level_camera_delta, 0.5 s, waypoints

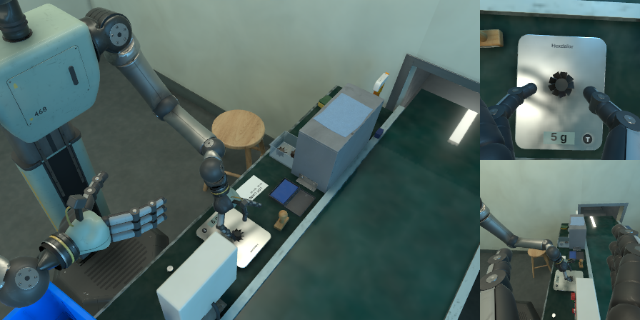R -198 640 463, 53 15 84, 85 -1 -53, 126, tips 0 -75 145, 23 74 147, 0 74 147, -23 74 147. L 18 1171 726, 34 90 -28, -65 1 -76, 61, tips 0 41 145, 23 -102 129, 0 -38 147, -23 -102 129. Camera 1253, 2 76 65, 100 -3 0

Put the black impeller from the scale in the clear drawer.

R500500500 L504542494500500500496t500498500i500500500m500502500r500500500
